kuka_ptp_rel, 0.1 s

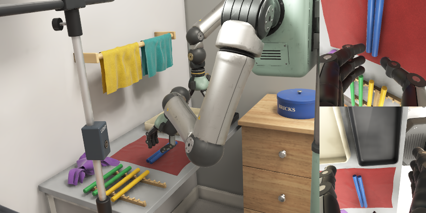R joints 98 39 -123 112 -61 -4 -20, 463 -205 896, 1 0 -100, -100 0 -1, 126, tips 0 -75 145, 23 74 147, 0 74 147, -23 74 147. L joints 10 23 -39 112 -33 -82 77, 494 88 835, 48 0 -88, -88 -1 -48, 25, tips 0 22 145, 23 -21 147, 0 -21 147, -23 -21 147. Torso joints 804. Base. Camera -245 1092 1393, 55 -78 -31, -83 -55 -9

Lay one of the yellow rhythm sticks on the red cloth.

R: PTP_REL {A1 -0.02, A2 -0.05, A3 0.00, A4 -0.08, A5 0.00, A6 0.04, A7 -0.02}
L: PTP_REL {A1 -3.15, A2 -0.83, A3 5.50, A4 1.10, A5 -2.26, A6 0.67, A7 -2.72}
L: GRIP(25.8)
